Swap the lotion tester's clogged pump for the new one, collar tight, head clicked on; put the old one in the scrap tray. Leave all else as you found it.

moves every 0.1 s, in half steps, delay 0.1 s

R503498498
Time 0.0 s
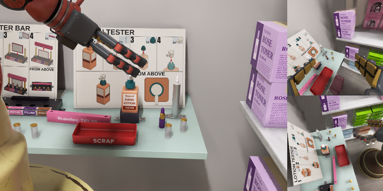C524 R492553421567557547549513414132e451427329

R503496498
hold
Re499506493
Re500512487
R500496497e501516482
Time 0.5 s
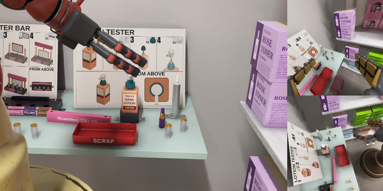C524 R492553421567557547549513414132e451427329

Re501518479
Re503520478
Re503520478
R503496498e502518480
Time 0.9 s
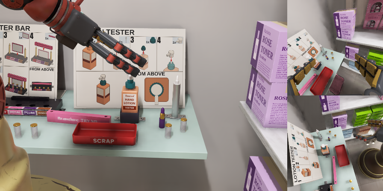C524 R492553421567557547549513414132e452431324

Re502516483
Re502514486
Re501514489
Re500512490
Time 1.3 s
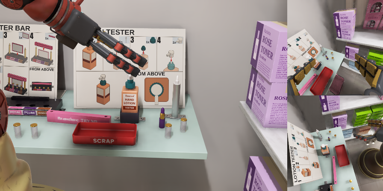C524 R492553421567557547549513414132e452434319

Re501510492
Re501510494
Re501508494
Re501508494
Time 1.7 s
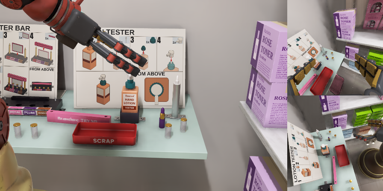C524 R492553421567557547549513414132e452436317

Re501508494
Re501508494
Re500506497
Re500504497
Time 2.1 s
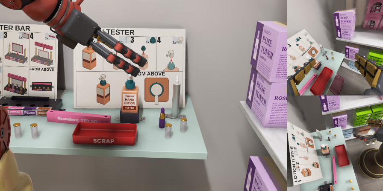C524 R492553421567557547549513414132e453438315

Re500504500
R502498496e500504500
Re501512492
Re502520483
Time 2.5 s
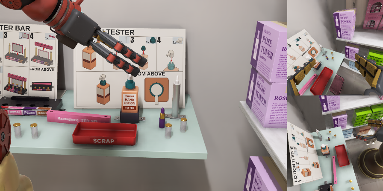C524 R492553421567557547549513414132e453439314

Re501524482
Re502522483
Re502520486
Re501518489
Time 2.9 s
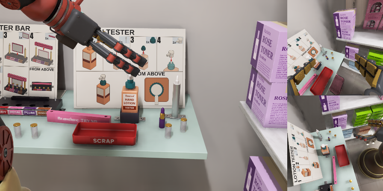C524 R492553420567557547549513414132e453443310

Re501516489
Re500516490
hold
hold
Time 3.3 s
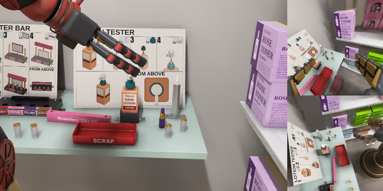C524 R492553421567557547549513414132e453447307

hold
hold
hold
hold
hold
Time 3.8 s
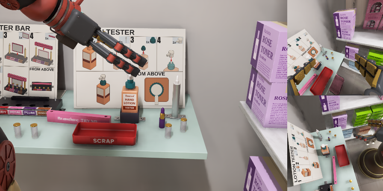C524 R492553421567557547549513414132e453447307

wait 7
R502500506506504508460
R502502516514510517460
R502504529521518527460
R501506537526524536500
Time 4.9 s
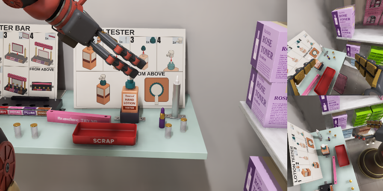C524 R492553423565559547543522413132e453447308

R498508542529526540500
R499508541529526540460
R499506541528528542460
R501506540528528542460
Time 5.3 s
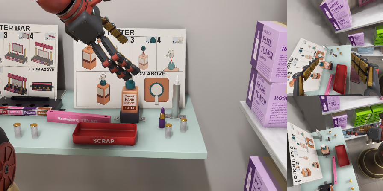C524 R492556432557567548516548414108e453448313

R501506543525530541460
R499508541525530541460
R499506544522532541460
R499508541522532541500
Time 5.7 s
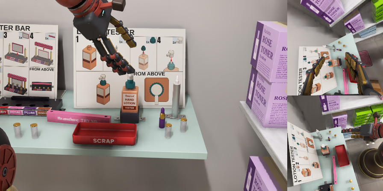C524 R491558441547574549481562424072e453448320

R499506541522532541500
R501508540521534542500
R499506541518534542500
R501508543517534540500
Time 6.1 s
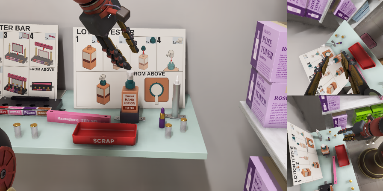C524 R491560450536579550446561442045e455449327

R499508544515536542500
R499508541513536543500
R498504542513536543500
R501506540512536541500
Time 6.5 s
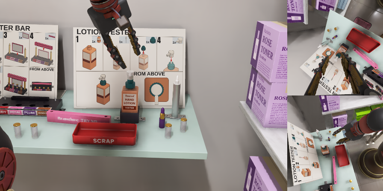C524 R490562460525583550418546465045e457449336

R499506541511538543500
R499508541511538543500
R499506541508536542500
R500506538505534539500
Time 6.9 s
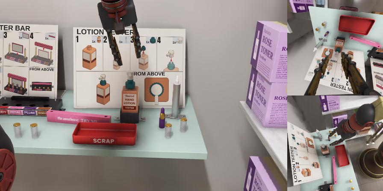C524 R490564469514585550402520493045e461451345

R498504530504528530500
R499502518503520520500
R499498508503510510500
hold
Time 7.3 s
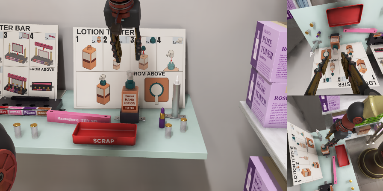C524 R490565475506586550401501511045e463453351

hold
hold
hold
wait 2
R501494494
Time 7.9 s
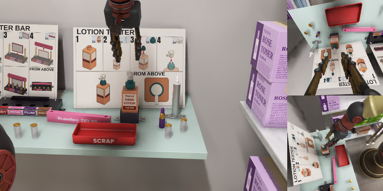C524 R490565475506586551401500511045e463453351

hold
hold
hold
hold
hold
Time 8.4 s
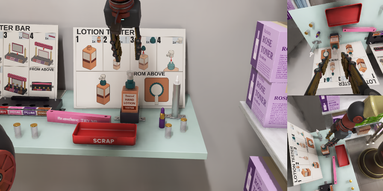C524 R490565475506586551401500511045e463453351

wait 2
R502512506
R504532518
R504550528498500501500
R505554532
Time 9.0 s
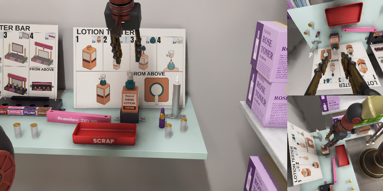C524 R490568476506586550401500511045e464454354

R504548528
R505538522
R502528516
R501524512
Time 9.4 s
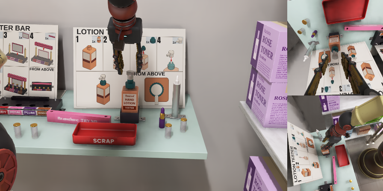C524 R491579483506587550401500511045e466460363

R501514507
R501504502
hold
R502496496501500502460
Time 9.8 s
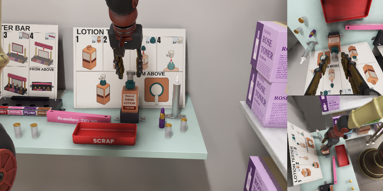C524 R491583485506586550401500511045e467462366

R502496496501500502460
R500496497500500500460
hold
hold
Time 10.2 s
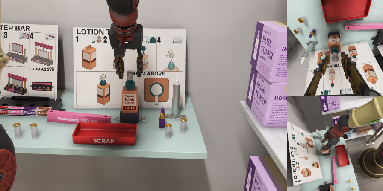C524 R491582485505586550401499512045e467462366

R500498497500500500460
hold
hold
hold
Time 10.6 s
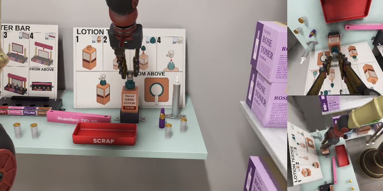C524 R491582485506586550401500512024e467462366

hold
hold
hold
R500498497500508500500
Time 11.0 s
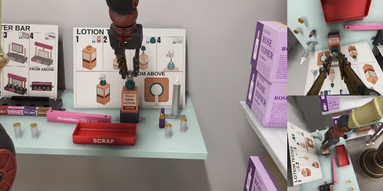C524 R491582485505586550401499512024e467462366

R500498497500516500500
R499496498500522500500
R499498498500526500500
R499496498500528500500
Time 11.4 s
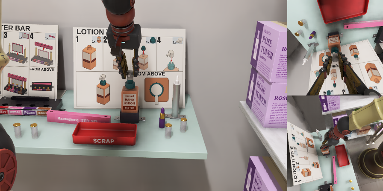C524 R491582485510586549402499521024e466461366

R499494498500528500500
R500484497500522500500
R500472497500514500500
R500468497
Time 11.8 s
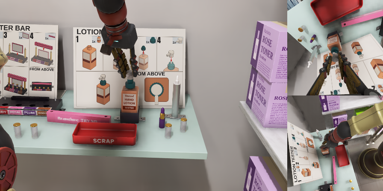C524 R491582485518586547407499536024e463462367

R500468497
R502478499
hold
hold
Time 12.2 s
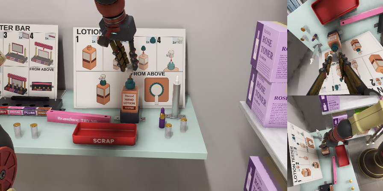C524 R491576485520586546408500540025e462460365

hold
hold
R483494501
R461494508500496500500
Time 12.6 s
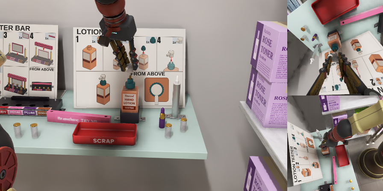C524 R491576485520586546408500540024e462460365

R431498516502494499500
R409508521500490500500
R406532520500490500500
R418556519501490502500
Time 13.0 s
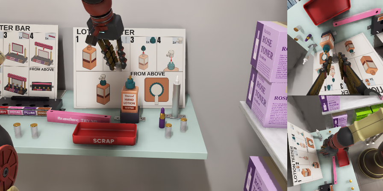C524 R479577488518586547407500536024e458461366

R444582513
R469594506501496502500
R486604501501496502500
R492602499
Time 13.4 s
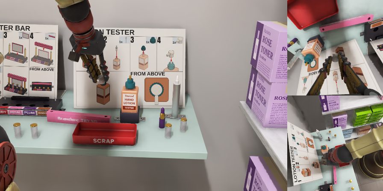C524 R466592492516586547405500532024e454468375

R493592498
R496578498
R498558497500498500500
R500542497
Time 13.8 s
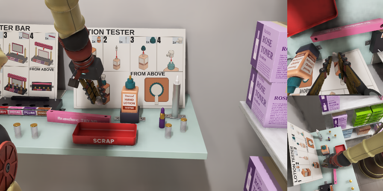C524 R464611492515586548405500531024e453479382

R502528499
R502526496
R502514496
R502504496500500500518
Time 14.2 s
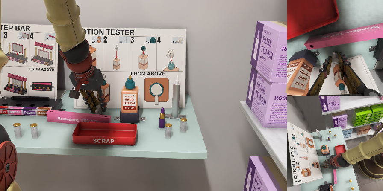C524 R463619492515586548405500530024e453484385

hold
hold
hold
hold
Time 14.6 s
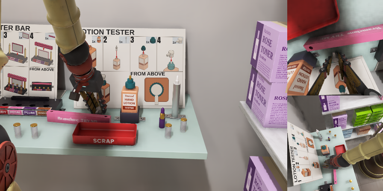C524 R463620492515587548405500530024e453484385

hold
hold
hold
hold
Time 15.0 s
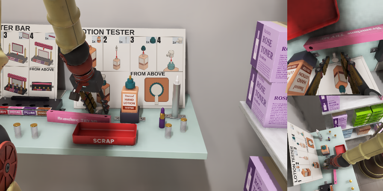C524 R463620492515587548405500530042e453485385

hold
R501482494502510506500
R499464493500522513506
R499440488499536521500
R500428487498550530500
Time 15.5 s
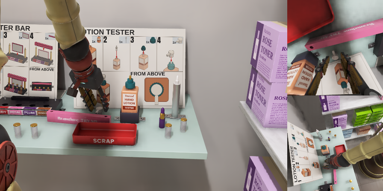C524 R463616491515587547408494539042e453482384

R506422488497564535500
R511424491495574539500
R513426494494580541500
R515430496494582541500
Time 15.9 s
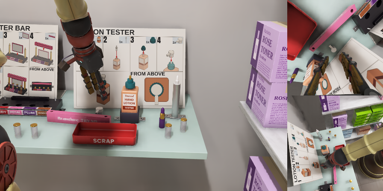C524 R464601490512591539439476576048e454474380

R516430498493584536500
R519434495493584533500
R523440494492586532500
R529448492489586529500
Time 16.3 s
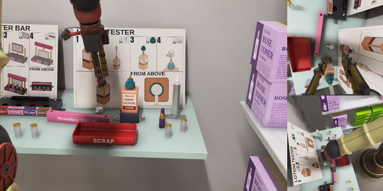C524 R467588489509596528498472596048e456470378

R535456493490586526500
R541464493490586523500
R545474492489586521500
R551480493488586517500
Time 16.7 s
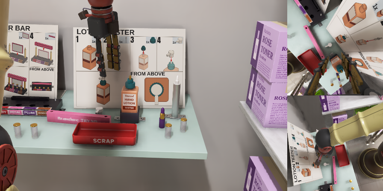C524 R474580488505598517558484580048e460470379

R557488491487586516500
R559492491487584513500
R555494492487576510500
R547496491489564506500
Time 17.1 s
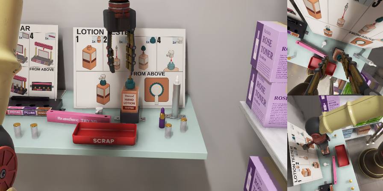C524 R485578487501600505594497533048e466474384

R532498492492548503500
R522498493496530501500
R510496497498514501500
hold
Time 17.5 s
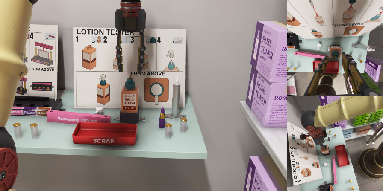C524 R491579487500600500600500505048e470477387

hold
hold
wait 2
R500510497
R499522496
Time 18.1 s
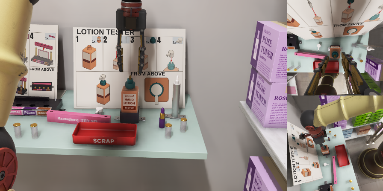C524 R492579487499600500600501503048e470477388

R499536496
R500536497
R500536497
R500532497
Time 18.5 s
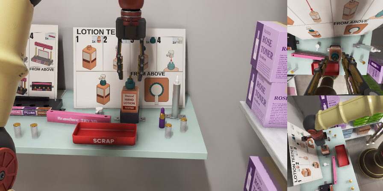C524 R491586487499600500600501503048e471479389

R500526497
R500520497
R500510497
hold
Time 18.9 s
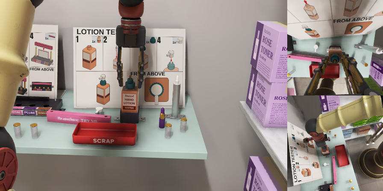C524 R491592487499600500600501503048e471481391

hold
R500498497500500500460
R500498497500500500460
R500498497500500500460
R500496497
